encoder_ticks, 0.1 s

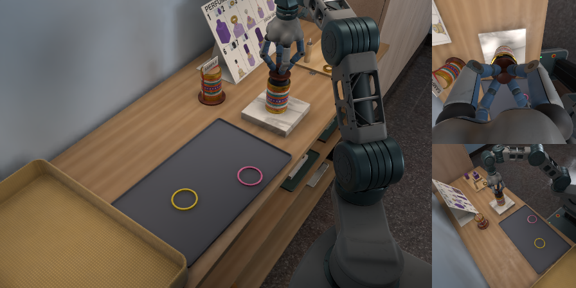R joints 60 -19 34 56 -25 90 -145, 508 -419 196, 0 0 -100, -62 78 0, 25, tips 0 -22 157, 21 0 157, 0 23 157, -23 0 157. Torso joints 513. Base. Camera 56 508 843, 44 -57 -69, -81 -59 -2
2732,1831,2435,2686,1762,3070,403,25,0,-22,157,21,0,157,0,23,157,-23,0,157,513,0,0,2048

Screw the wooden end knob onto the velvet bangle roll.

2759,1797,2444,2677,1746,3070,427,10,0,-12,153,5,-1,149,0,5,148,-5,-1,148,513,0,0,2048
